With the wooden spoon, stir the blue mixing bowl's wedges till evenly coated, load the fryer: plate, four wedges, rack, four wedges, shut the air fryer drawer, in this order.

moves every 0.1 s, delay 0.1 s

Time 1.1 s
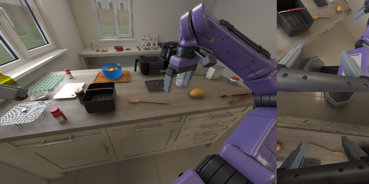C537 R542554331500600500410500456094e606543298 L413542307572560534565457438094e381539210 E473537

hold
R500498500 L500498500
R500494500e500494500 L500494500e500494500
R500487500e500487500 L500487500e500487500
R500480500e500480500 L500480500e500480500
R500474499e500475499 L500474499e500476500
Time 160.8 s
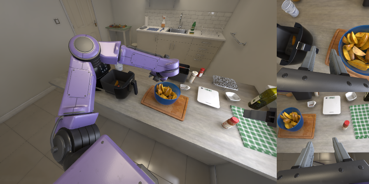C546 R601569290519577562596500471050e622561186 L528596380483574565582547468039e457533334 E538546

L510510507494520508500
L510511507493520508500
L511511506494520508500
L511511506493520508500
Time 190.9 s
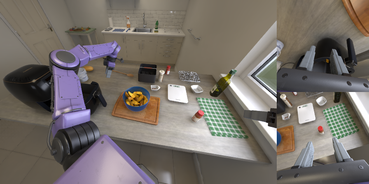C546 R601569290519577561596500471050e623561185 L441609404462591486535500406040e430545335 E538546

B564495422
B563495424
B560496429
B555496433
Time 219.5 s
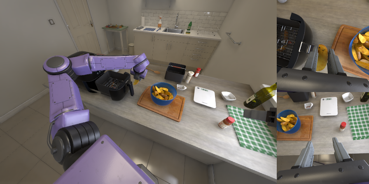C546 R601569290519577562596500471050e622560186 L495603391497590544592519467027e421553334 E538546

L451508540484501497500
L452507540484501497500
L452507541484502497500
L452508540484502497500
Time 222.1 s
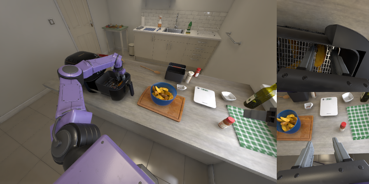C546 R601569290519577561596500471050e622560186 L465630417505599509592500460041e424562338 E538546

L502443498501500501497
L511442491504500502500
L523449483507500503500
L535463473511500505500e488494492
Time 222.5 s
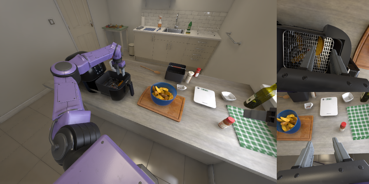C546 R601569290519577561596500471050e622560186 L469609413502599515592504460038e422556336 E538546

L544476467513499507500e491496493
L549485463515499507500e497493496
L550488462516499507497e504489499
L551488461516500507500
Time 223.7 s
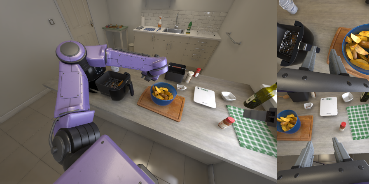C546 R601569290519577561596500470050e622560186 L517595376480575563587543475035e445536335 E538546

hold
hold
L499500501500500500500
hold
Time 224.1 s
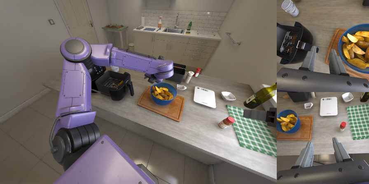C546 R601569290519577561596500471050e622560186 L519595375480574564586544476035e448535335 E538546

hold
hold
hold
L504505504498494497503
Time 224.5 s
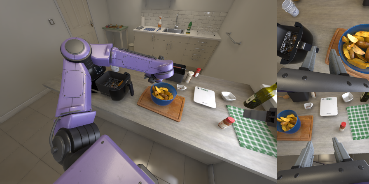C546 R601569290519577561596500471050e622560186 L519595375480574564586544476036e448535335 E538546

L509511507497487494500
L513516510496482492500
L514518511495481491500
L515518511495481490500
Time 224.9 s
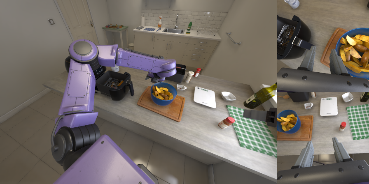C546 R601569290519577561596500470050e622560186 L523599378475579556593536491038e455538337 E538546

L514518511495480490500
L514517511495480490500
L514517511495480490500
L515517511495481490500
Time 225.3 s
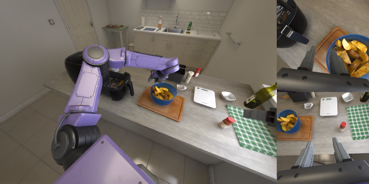C546 R601569290519577561596500470050e622560186 L528605382472585544596525513038e463544340 E538546

L515518511495481491500
L515518511495481491500
L515517511495481491500
L515517510495481490500
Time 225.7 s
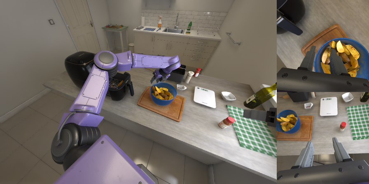C546 R601569290519577561596500471050e622560186 L533612386473591532593516534038e470551341 E538546

L516517510496480490500
L516517511496480490500
L517517511495480490500
L517516512495481490500
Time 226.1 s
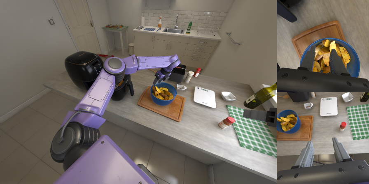C546 R601569290519577561596500470050e622560186 L540619390478596518581508558038e477558341 E538546

L516517511495481491500
L515516510496482491500
L514514509496484492500
L509509506498489494500
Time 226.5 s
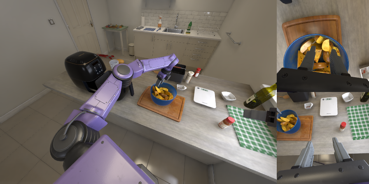C546 R601569290519577561596500471050e622560186 L545624393485598509569504573038e485564339 E538546

hold
L501500501500499499500
hold
hold
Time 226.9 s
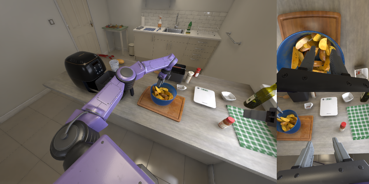C546 R601569290519577561596500471050e622560186 L546625394487599508566503575038e487566339 E538546

hold
L499513501
L498524501
L497532501
L497531502
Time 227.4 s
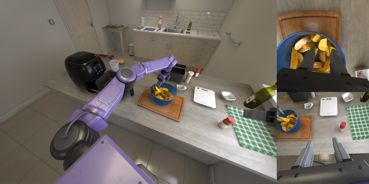C546 R601569290519577562596500471050e622560186 L545630394487599508566503575038e486569339 E538546

L497527502
L497521501
L498512500
hold
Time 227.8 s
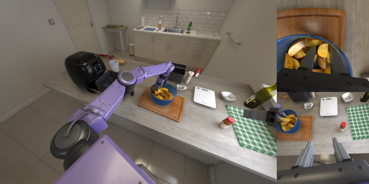C546 R601569290519577561596500471050e622560186 L545639395487599508566503575038e486573339 E538546

hold
hold
L499501501500500500497
hold
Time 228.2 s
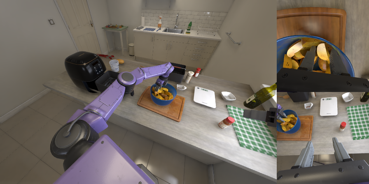C546 R601569290519577561596500471050e622560186 L544639395487599508566503575036e486573340 E538546

L499501500500500500497
hold
L500500500500500500497
hold
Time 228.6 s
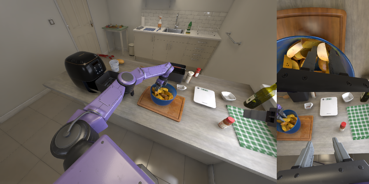C546 R601569290519577561596500471050e622560186 L544640395487599508566503575030e486573340 E538546

L500500500500500500497
hold
L500500500500500500497
hold
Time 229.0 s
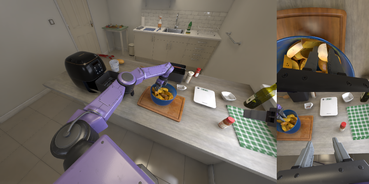C546 R601569290519577561596500471050e622560186 L544640395487599508566503575024e486573340 E538546

L500500500500500500497
hold
L500500500500500500497
hold
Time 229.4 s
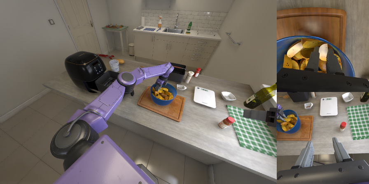C546 R601569290519577562596500471050e622560186 L544640395487599508566503575021e486573340 E538546

L500499501500500500497
L500496501
L501490501500500500497
L501482499500500500497
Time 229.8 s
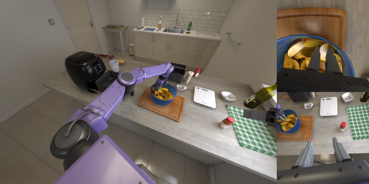C546 R601569290519577562596500471050e622560186 L544639395487599508566503575016e486573340 E538546

L502472498500500500497
L502475497500500500497
L501485498500500500497
L500495499500500500497
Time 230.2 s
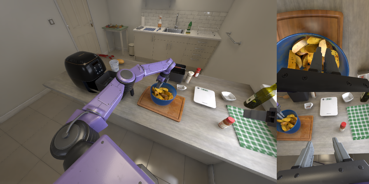C546 R601569290519577562596500471050e622560186 L545630394487599508566503575010e486568340 E538546

hold
L500500500500500500497
L500500500
hold
